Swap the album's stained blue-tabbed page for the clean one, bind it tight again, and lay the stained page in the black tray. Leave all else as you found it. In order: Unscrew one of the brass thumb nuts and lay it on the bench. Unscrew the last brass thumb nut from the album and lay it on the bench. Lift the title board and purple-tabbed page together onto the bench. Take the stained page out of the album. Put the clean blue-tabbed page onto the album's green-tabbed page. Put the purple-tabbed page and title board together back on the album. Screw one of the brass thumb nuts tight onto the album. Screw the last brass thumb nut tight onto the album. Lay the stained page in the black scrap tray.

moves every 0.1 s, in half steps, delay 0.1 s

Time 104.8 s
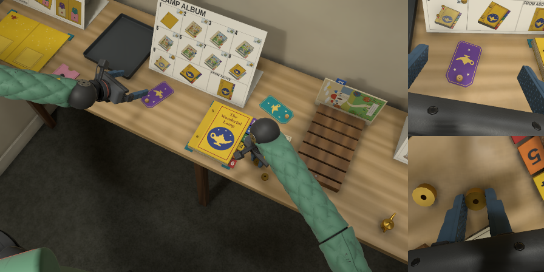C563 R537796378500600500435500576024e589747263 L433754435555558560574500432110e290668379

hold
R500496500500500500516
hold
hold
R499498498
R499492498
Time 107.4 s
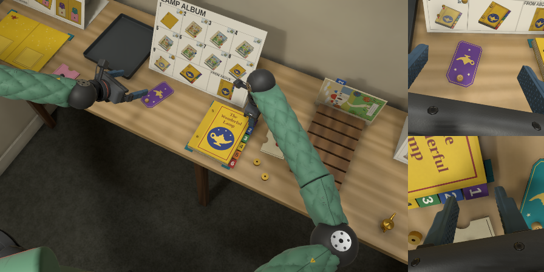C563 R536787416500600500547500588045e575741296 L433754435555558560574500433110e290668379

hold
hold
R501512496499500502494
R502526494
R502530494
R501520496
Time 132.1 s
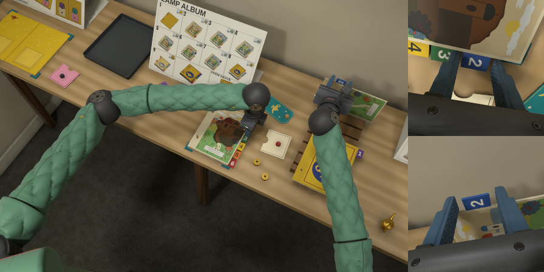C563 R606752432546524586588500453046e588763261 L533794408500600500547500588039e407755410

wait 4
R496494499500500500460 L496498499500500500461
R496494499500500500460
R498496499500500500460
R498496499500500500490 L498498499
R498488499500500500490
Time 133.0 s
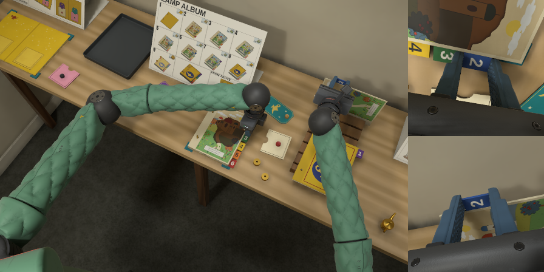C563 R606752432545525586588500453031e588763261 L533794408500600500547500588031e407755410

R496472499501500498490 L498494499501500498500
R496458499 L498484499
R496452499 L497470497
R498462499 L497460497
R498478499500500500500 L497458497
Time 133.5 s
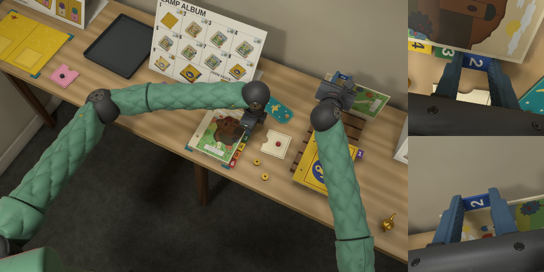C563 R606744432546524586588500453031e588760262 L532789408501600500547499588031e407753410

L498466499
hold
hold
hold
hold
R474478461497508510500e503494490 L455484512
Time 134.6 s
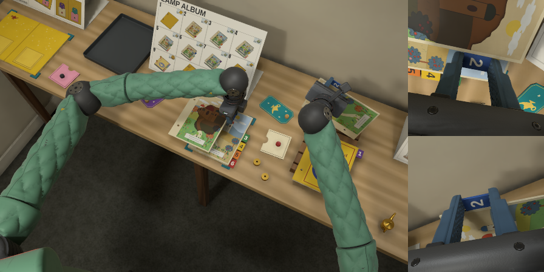C563 R592735415552542575576517438031e589753259 L511782418501600501547499588031e384752418

R419484448479542559500e483474566 L393498553
R417490455479542559500 L392496550500502500500e409510512
R421504465480542557500e474496576 L395496549e414506509
R416514472480544557500e472502575 L393490553e409500505
R416548482480542557500e476500562 L395502549e418514502
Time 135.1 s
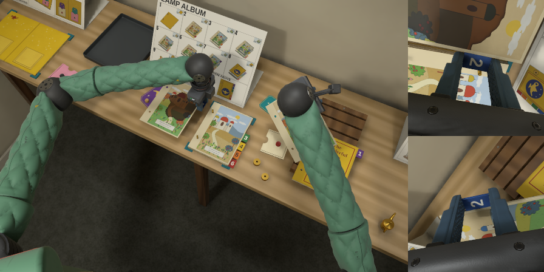C563 R572734403543577547534534412031e585749274 L484782432501600501548499588031e358753422

R416562495480542557500e484476541 L396498551e415506499
R418580502482540555500e489474530 L394498551499502502500
R419588506483538553500e487502532 L394498551
R422594511483536551500 L396496551
R423596513483536551500e484538535 L396496551
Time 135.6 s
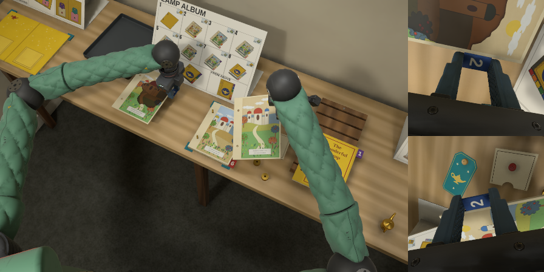C563 R552753403513597523486524404031e582748281 L458782445501600500549499587031e333753421

R425592514484536549500e483546530 L396496549
R430588511485534546500e484558527 L395496549
R443584511490524535500 L399496548500502500500
R460580509493516523500 L400498552
R475568507497508512500 L407492563
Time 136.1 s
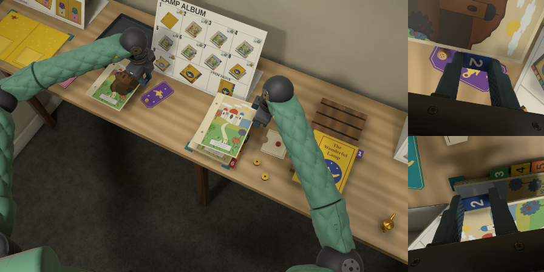C563 R535777407481598512455502411031e580760284 L431783459501600500550499587031e312753416

R485564502 L415498573e468496489
R494536500 L440498587499502502500e502494501
L461498599e530494511
L495500607501502502500
R502496499499500502500 L519498609504502501500
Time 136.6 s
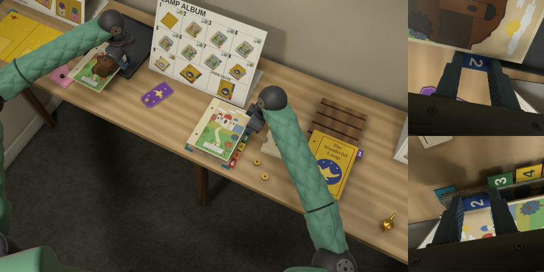C563 R533787408479597511453500412031e579764284 L415783482501600499551501586031e311751416

L541496605
L552496600502502501500
R499496496 L560496596
L558496589
L538496557
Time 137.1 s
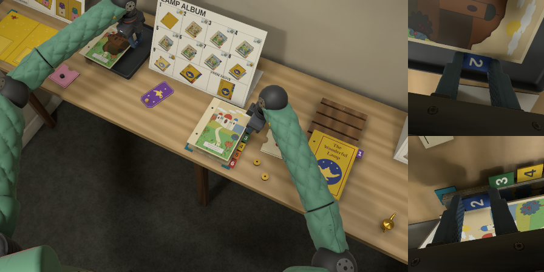C563 R533787408478597511453500412031e579764284 L426783509501600498553501585031e339747421

L515496519504500501500
hold
hold
hold
hold
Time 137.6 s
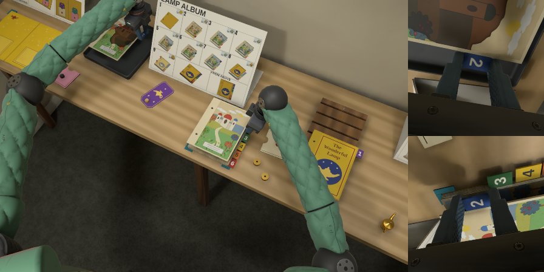C563 R532787408478597511453500412031e579764284 L429783514501600500553500585031e343747422

R502500499 L503496497
R503500497 L505496495
R503498497
L503496497
hold
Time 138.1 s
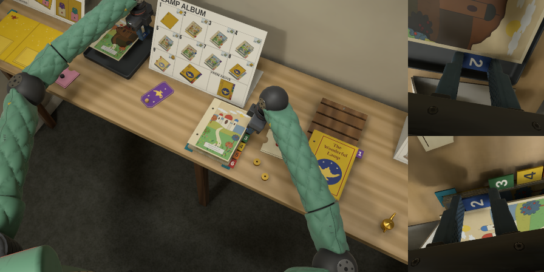C563 R533788408478597511453500412031e580764284 L430784514501600500553500585031e344747422

hold
R499502498501500502500
R499508498
R501508498501500502500
R501504496
R501500498
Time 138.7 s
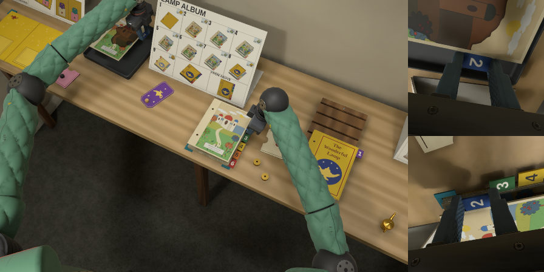C563 R533790408477597512453500412031e580765283 L430784514501600500553500585031e344747422

hold
R498498501
hold
R497498497
hold
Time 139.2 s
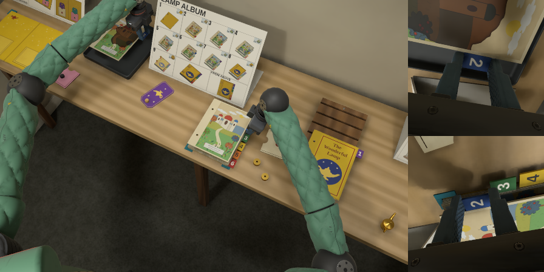C563 R533790408477597512454499411031e580766283 L430784514501600500553500585031e344747422

R500498494
hold
R503498497
R502498499
R500502500
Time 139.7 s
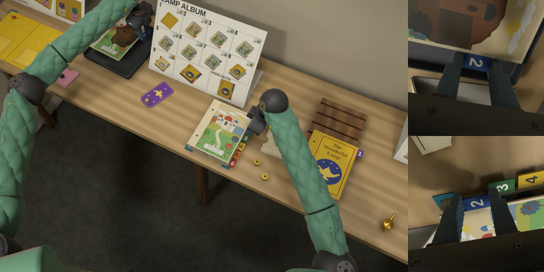C563 R533790408477597512453500412031e580766283 L430784514501600500553500585031e344747422

R498506499
R501506498
hold
R501498498
R500498500
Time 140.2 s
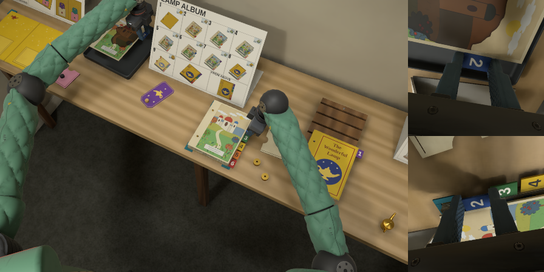C563 R533792408477597512453500412031e580766283 L430784514501600500553500585031e344747422

hold
R498498499
R496498499
hold
R499498496
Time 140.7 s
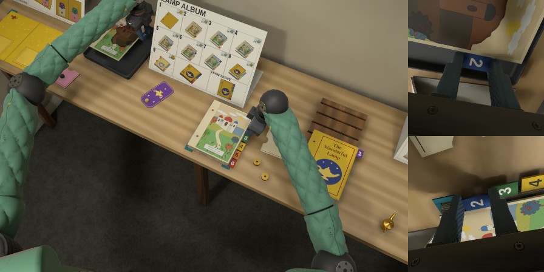C563 R533792408477597512453500411031e579767283 L430784514501600500553500585031e344747422

hold
R499498496
R501496496
hold
R502498499
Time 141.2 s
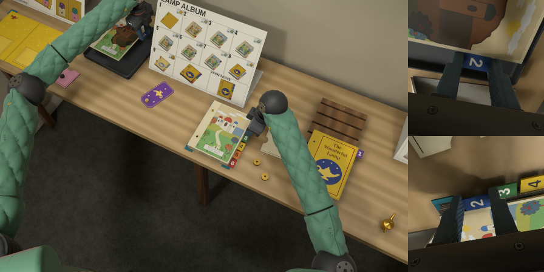C563 R533792408477597512453500412031e580767283 L430784514501600500553500585031e344747422

R500500500
R498500499
R499500498501500498500
R501498498499500496500
hold
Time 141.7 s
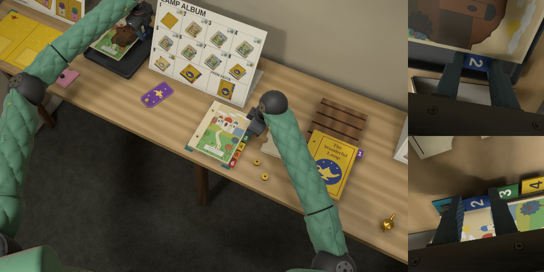C563 R533793408478597512453500412031e580766283 L430784514501600500553500585031e344747422

hold
hold
R499498498500500500515
R499498498500500500509
hold
hold
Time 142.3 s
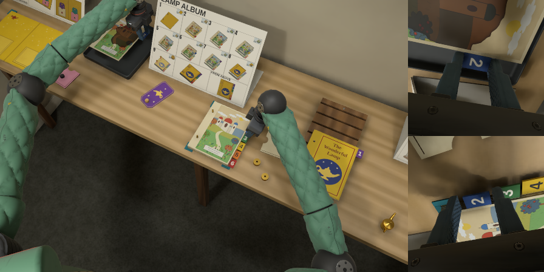C563 R533793408479597511453500411041e579766283 L430784514501600500553500585031e344747422

hold
hold
R501490498
R501474498
R516458494498484491500
R544450485496454476500
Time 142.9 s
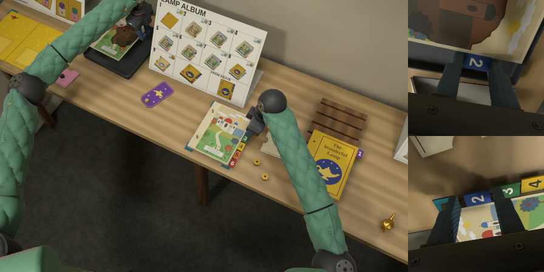C563 R533790408480597511454500411040e579764284 L430784514501600500553500585031e344747422

R571450477495426467500
R587458473494410469500
R598470472496404478500e510446486
R600484470499406489500e517450470
R602492469501406496504
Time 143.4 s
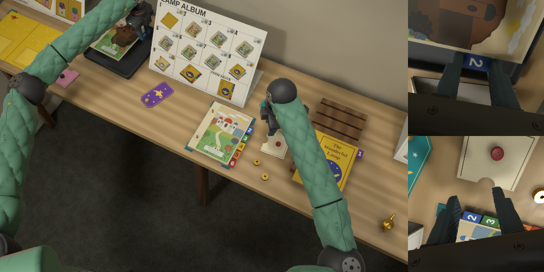C563 R553781402499600500524500403040e583749279 L430784514501600500553500585031e344746422

R600500470501408498500
R599496474500408500500
R600496470500408500500
R598498470500406500500
R600496470502406499500
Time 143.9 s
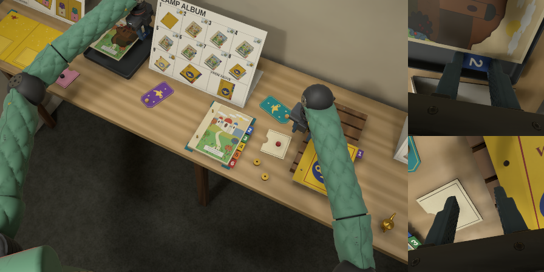C563 R580780395499600500588500452044e587747269 L430784514501600500553500585031e344747422

R597496474502408499500
R598496472500406500500
R598498472500406500500
R598496472501408498500
R596496471501410498500
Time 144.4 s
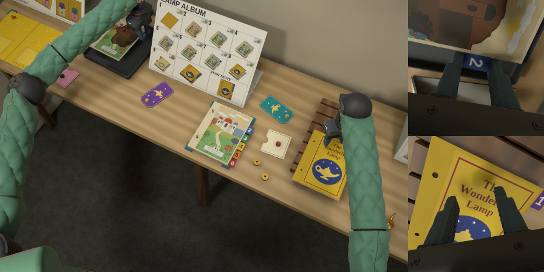C563 R605781388499600500594501533044e589746263 L430784514501600500553500585031e344747422

R589500473501410498500
R575516478500414500500e497498512
R554524484500426500500e495504517
R527514493501458498500
R507502498
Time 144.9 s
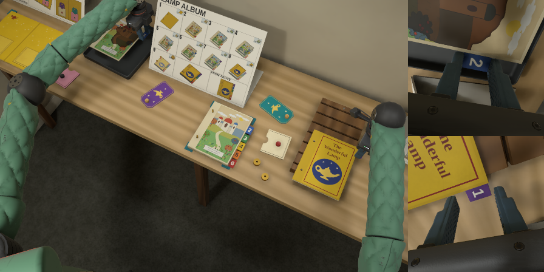C563 R625784382499600500549501587044e589745261 L430784514501600500553500585031e344747422

hold
hold
hold
hold
R494496498
R494494498
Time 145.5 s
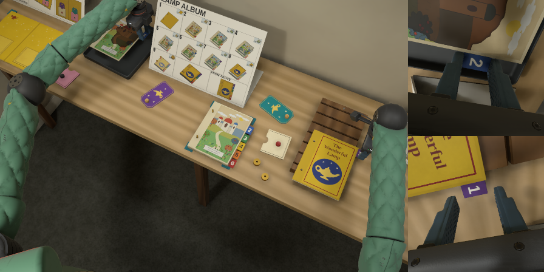C563 R625785382500600500547500588044e589745260 L431784514501600500553500585031e344747422

hold
R496494499
hold
hold
R498510499500500500495
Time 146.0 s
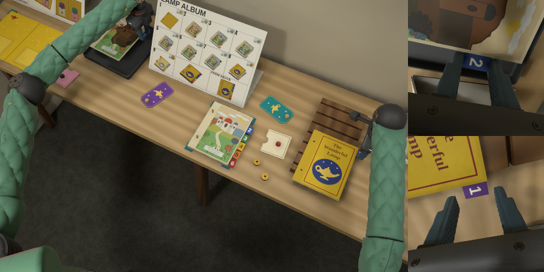C563 R624784382500600500547500588044e589745260 L430784514501600500553500585031e344747422

R498524499
R498528499
R498518499
R496506499
hold
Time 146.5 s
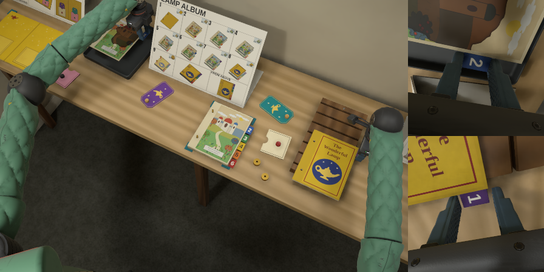C563 R624790382500600500547500588039e589748260 L431784514501600500553500585031e344747422

hold
R499496498
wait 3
R498496499500500500461
hold
hold
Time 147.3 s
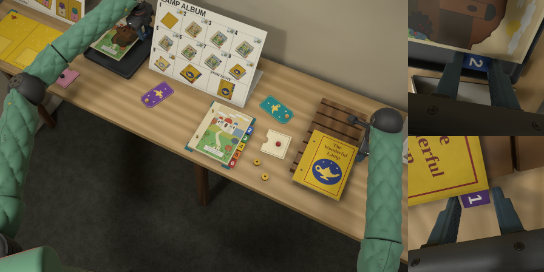C563 R625790382500600500547500588031e589748260 L430784514501600500553500585031e344747422

hold
R496482499
R496458499
R498450499
R498468499
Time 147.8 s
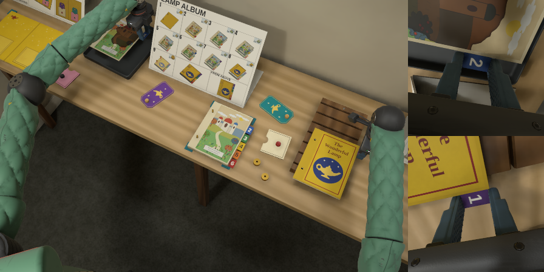C563 R625784382500600500547500588031e589746260 L431784514501600500553500585031e344747422

R497488497499500502500
hold
hold
R456496515
R415494530
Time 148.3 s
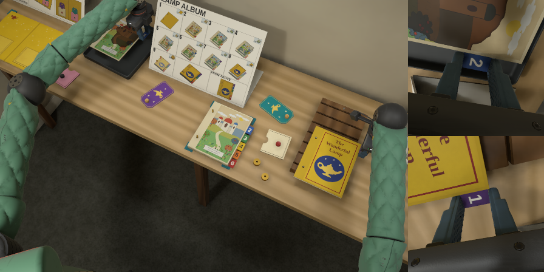C563 R622784383500600500547500588031e589745261 L431784514501600500553500585031e344747422

R391494540
R398494537
R396496537
R396496535
R396494537
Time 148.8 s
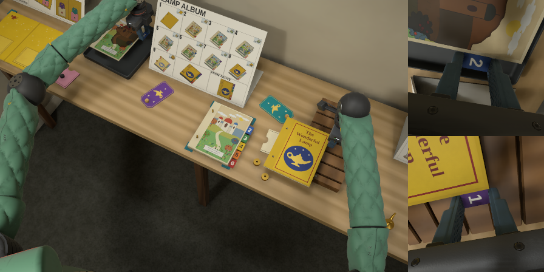C563 R596783393500600500548500588031e587747267 L430784514501600500553500585031e344747422

R396494537
R396494537e479500560
R396496537 Le527502501
R396494535e474508561
R399494534e472516561
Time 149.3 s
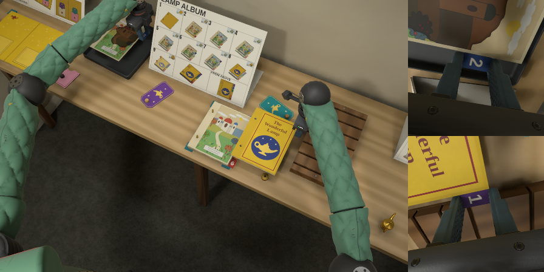C563 R569782404500600500548500588031e583745278 L430783514501600500553500585031e344746422

R397502533e471518566
R398494537 Le527502501
R396496537
R402496537
R424514524
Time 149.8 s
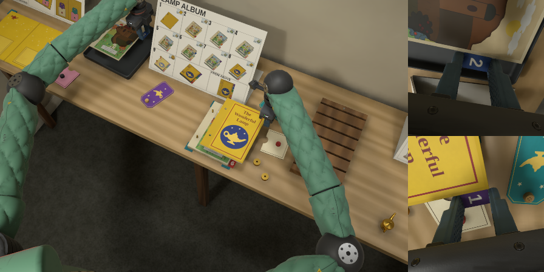C563 R543783414500600500548500588031e577746292 L430783514501600500553500585031e343746422

R450526515
R478520504
hold
R499494498501500502500
R499494498
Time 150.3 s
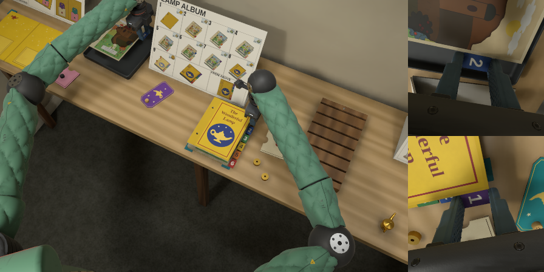C563 R537787416500600500547500588031e575748296 L430784514501600500553500585031e343746422

hold
R503504497499500502500
R503510497
R504508495
R503502497
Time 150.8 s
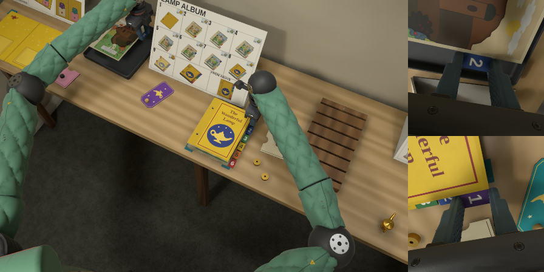C563 R537789416499600500547500588031e575749295 L430784514501600500553500585031e343746422

hold
R500498500
R498498499
R496498499
R495498496
